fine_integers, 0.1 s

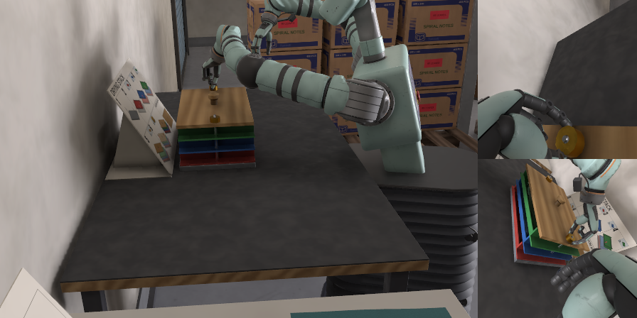R 516 -366 1048, 1 0 -100, 43 90 0, 45, tips 13 11 105, 17 68 105, 3 68 105. L 638 -125 981, 0 0 -100, -90 43 0, 4, tips 1 -30 103, 24 -54 105, 6 -37 59. Base. Camera 47 1515 1444, 27 -88 -39, -96 -28 -3
51629,-36620,104762,6905,30601,64,4469,1251,1063,10464,1732,6767,10548,348,6817,10528,63838,-12464,98140,-16799,26523,-28,369,90,-2958,10323,2431,-5446,10535,565,-3729,5873,0,0,0

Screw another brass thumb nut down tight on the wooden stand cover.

51595,-36615,104780,6904,30595,42,4502,1261,1012,10466,1736,6731,10548,345,6845,10523,63705,-12466,98124,-16776,26548,-12,469,-410,-2658,10423,2831,-5246,10535,559,-3739,5810,-2,28,-5
